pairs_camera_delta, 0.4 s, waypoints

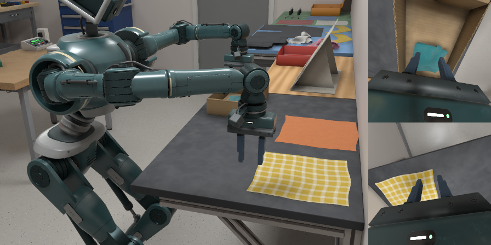R 168 90 1039, 3 93 38, -93 -11 34, 38. L 221 -158 1664, 3 93 37, -90 -13 41, 46. Base. Camera 1358, -4 -93 -37

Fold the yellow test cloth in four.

L: position x=-4 y=-18 z=-42 rotation rx=+0.0 ry=+0.0 rz=+0.2 | base forward=+0 left=+0 turn_left=+0.0
